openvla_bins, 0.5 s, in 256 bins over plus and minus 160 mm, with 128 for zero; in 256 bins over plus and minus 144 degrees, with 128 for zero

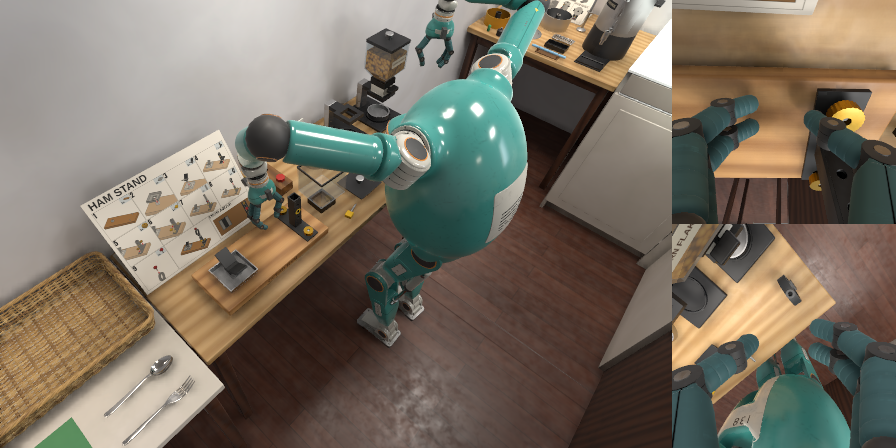R 323 -549 1389, -6 61 79, 99 -6 12, 44, tips 0 -31 145, 12 30 147, -12 30 147. L -206 -17 1277, 10 70 71, 69 -56 46, 39, tips 0 26 144, 12 -30 147, -12 -30 147. Base. Camera 1059, 4 -62 -79

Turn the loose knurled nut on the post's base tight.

128 128 128 128 128 128 88 128 128 128 128 128 128 128 128 128 127 113 140 128 128 128 89 128 132 129 128 128 128 128 128 128 128 128 128
